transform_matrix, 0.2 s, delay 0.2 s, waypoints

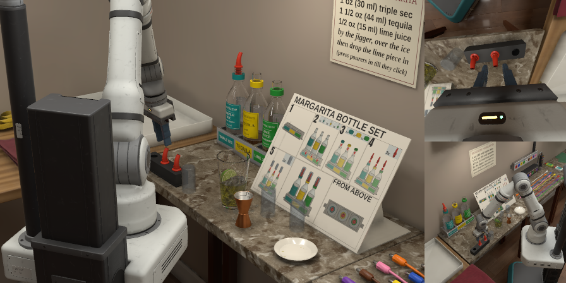R 492 82 117, 14 -10 -99, 60 80 0, 32. Base. Camera -1195 -640 865, 88 30 -38, 32 -95 0
matrix: -0.786 0.603 0.137 0.492 0.594 0.798 -0.102 0.082 -0.171 0.002 -0.985 0.117; gripper: 0.032
base: 0.000 0.000 0.000

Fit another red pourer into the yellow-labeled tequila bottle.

matrix: -0.786 0.603 0.137 0.491 0.594 0.798 -0.102 0.082 -0.171 0.001 -0.985 0.076
